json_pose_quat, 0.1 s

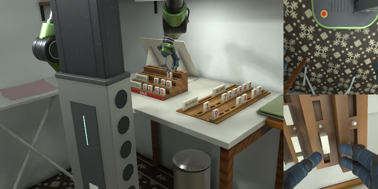R 572 98 1001, 19 -4 -98, 95 -24 20, 25, tips 0 -22 145, 12 20 146, -12 21 147. L 92 222 773, 2 -1 -100, -100 9 -3, 126, tips 0 75 145, 12 -74 147, -12 -74 147. Base. Camera -771 -704 1398, 75 57 -33, 59 -81 -7
{"right": {"position": [0.572, 0.098, 1.001], "rotation": [0.075, 0.784, 0.612, 0.064], "gripper": 0.025, "thumb": [0.000, -0.022, 0.145], "index": [0.012, 0.020, 0.146], "middle": [-0.012, 0.021, 0.147]}, "left": {"position": [0.092, 0.222, 0.773], "rotation": [0.007, -0.673, 0.739, -0.011], "gripper": 0.126, "thumb": [0.000, 0.075, 0.145], "index": [0.012, -0.074, 0.147], "middle": [-0.012, -0.074, 0.147]}, "base": [0.000, 0.000, 0.000]}

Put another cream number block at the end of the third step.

{"right": {"position": [0.586, 0.050, 1.007], "rotation": [0.063, 0.841, 0.534, 0.062], "thumb": [0.000, -0.022, 0.146]}, "left": {"rotation": [0.007, -0.673, 0.739, -0.010]}}
